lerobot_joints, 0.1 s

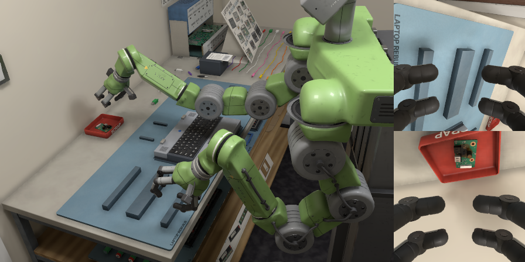R joints 6 48 24 53 133 107 73, 785 -322 996, 55 -28 -79, 45 89 0, 24, tips 18 -20 131, 18 20 131, -18 20 130, -18 -19 130. L joints 4 -32 64 121 130 148 -60, 444 181 989, 65 -12 -75, 75 -1 66, 38, tips 18 27 131, 18 -27 130, -18 -28 131, -18 27 131. Torso joints 598. Base. Camera 197 951 1726, 16 -82 -55, -99 -15 -6
{"right_j1.pos": 5.5, "right_j2.pos": 47.6, "right_j3.pos": 23.8, "right_j4.pos": 53.3, "right_j5.pos": 132.9, "right_j6.pos": 107.1, "right_j7.pos": 73.3, "right_grip.pos": 19, "right_thumb_x.pos": 18.3, "right_thumb_y.pos": -20.1, "right_thumb_z.pos": 130.8, "right_index_x.pos": 18.4, "right_index_y.pos": 20.2, "right_index_z.pos": 130.6, "right_middle_x.pos": -18.4, "right_middle_y.pos": 20.0, "right_middle_z.pos": 130.2, "right_ring_x.pos": -18.4, "right_ring_y.pos": -19.5, "right_ring_z.pos": 130.1, "left_j1.pos": 4.2, "left_j2.pos": -32.1, "left_j3.pos": 64.5, "left_j4.pos": 121.5, "left_j5.pos": 130.4, "left_j6.pos": 147.9, "left_j7.pos": -59.6, "left_grip.pos": 30, "left_thumb_x.pos": 18.3, "left_thumb_y.pos": 27.2, "left_thumb_z.pos": 131.0, "left_index_x.pos": 18.4, "left_index_y.pos": -27.1, "left_index_z.pos": 130.5, "left_middle_x.pos": -18.4, "left_middle_y.pos": -27.5, "left_middle_z.pos": 130.9, "left_ring_x.pos": -18.4, "left_ring_y.pos": 27.4, "left_ring_z.pos": 130.8, "t1.pos": 598.3, "forward.pos": 0.0, "left.pos": 0.0, "turn_left.pos": 0.0}

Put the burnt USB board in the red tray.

{"right_j1.pos": 5.5, "right_j2.pos": 47.9, "right_j3.pos": 23.9, "right_j4.pos": 52.9, "right_j5.pos": 132.6, "right_j6.pos": 107.6, "right_j7.pos": 73.1, "right_grip.pos": 19, "right_thumb_x.pos": 18.3, "right_thumb_y.pos": -19.5, "right_thumb_z.pos": 130.8, "right_index_x.pos": 18.4, "right_index_y.pos": 20.3, "right_index_z.pos": 130.5, "right_middle_x.pos": -18.4, "right_middle_y.pos": 20.1, "right_middle_z.pos": 130.1, "right_ring_x.pos": -18.4, "right_ring_y.pos": -19.6, "right_ring_z.pos": 130.0, "left_j1.pos": 4.2, "left_j2.pos": -32.1, "left_j3.pos": 64.5, "left_j4.pos": 121.5, "left_j5.pos": 130.4, "left_j6.pos": 147.9, "left_j7.pos": -59.6, "left_grip.pos": 30, "left_thumb_x.pos": 18.3, "left_thumb_y.pos": 27.2, "left_thumb_z.pos": 130.9, "left_index_x.pos": 18.4, "left_index_y.pos": -27.0, "left_index_z.pos": 131.0, "left_middle_x.pos": -18.4, "left_middle_y.pos": -27.2, "left_middle_z.pos": 130.8, "left_ring_x.pos": -18.4, "left_ring_y.pos": 28.1, "left_ring_z.pos": 131.3, "t1.pos": 598.3, "forward.pos": 0.1, "left.pos": 0.1, "turn_left.pos": 0.0}
